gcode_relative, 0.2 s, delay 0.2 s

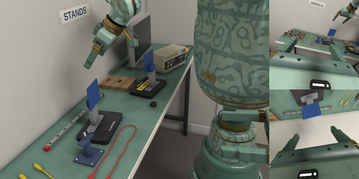R 490 -173 300, 47 -36 -81, 61 79 0, 110. L 343 292 257, 74 -67 -12, -67 -74 -2, 110. Base. Camera 645 570 567, -32 -82 -47, -92 39 -7

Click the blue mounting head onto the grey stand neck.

T1 G91 G1 X0.0 Y0.0 Z0.0 A0.2 B-0.2 C0.0 S110.0
